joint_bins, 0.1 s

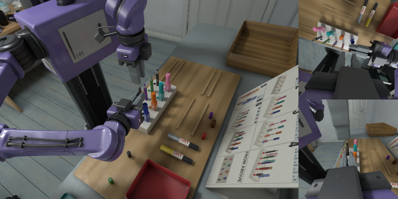R joints 86 52 83 96 9 -76 -79, 451 -54 171, -35 91 -20, 92 37 8, 8. L joints 147 -1 51 87 -1 -87 100, 441 -38 244, 0 1 -100, 34 -94 -1, 21. Torso joints 658. Base. Camera 773 -312 610, -49 46 -74, 74 67 -7

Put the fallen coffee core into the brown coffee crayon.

126 127 128 127 131 126 127 20 128 128 128 128 128 128 128 57 128 128 128 128
